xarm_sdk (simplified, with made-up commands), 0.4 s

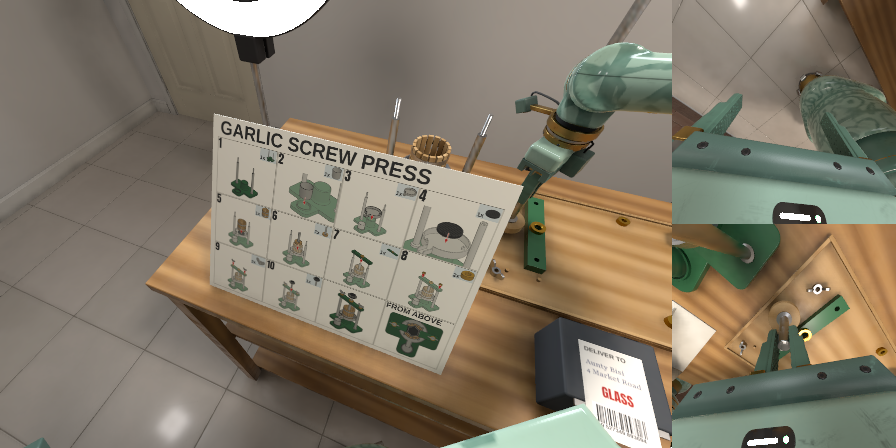R 467 -450 909, 0 0 -100, 41 -91 0, 15. L 193 362 656, 0 0 -100, 0 -100 0, 110. Base. Camera 167 -18 1304, 61 -14 -78, -23 -97 0
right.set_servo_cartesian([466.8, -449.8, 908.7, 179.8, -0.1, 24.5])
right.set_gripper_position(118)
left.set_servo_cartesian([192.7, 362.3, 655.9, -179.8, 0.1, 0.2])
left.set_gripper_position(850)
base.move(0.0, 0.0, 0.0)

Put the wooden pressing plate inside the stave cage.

right.set_servo_cartesian([475.5, -399.4, 977.9, 179.9, -0.2, 25.1])
right.set_gripper_position(2)
left.set_servo_cartesian([192.5, 362.5, 655.9, -179.8, 0.1, 0.2])
base.move(0.1, 0.0, 0.0)
